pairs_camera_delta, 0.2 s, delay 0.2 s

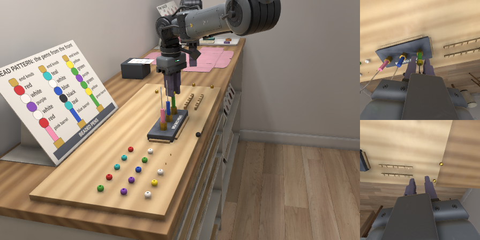R 51 -228 1317, 4 90 43, -1 -43 90, 26. L -23 -95 1105, 4 90 43, 64 -35 68, 22. Base. Camera 502, -4 -91 -42

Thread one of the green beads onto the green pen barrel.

R: position x=+0 y=+0 z=+0 | L: position x=-1 y=-17 z=-8 grip=+5 | base forward=+0 left=+0 turn_left=+0.0
